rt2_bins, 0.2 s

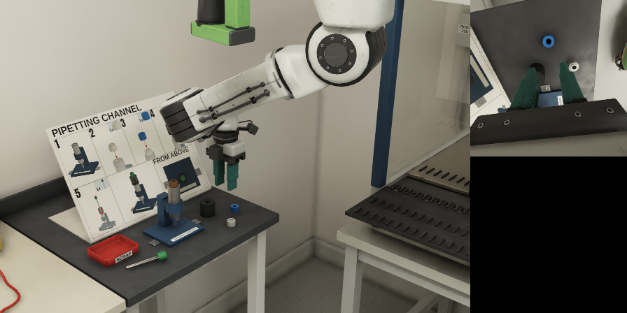R 835 -158 94, 0 0 -100, -99 -13 0, 34. Base. Camera -357 832 840, 70 -60 -40, -65 -76 0

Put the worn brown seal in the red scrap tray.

0 129 159 153 128 127 128 155 128 128 128
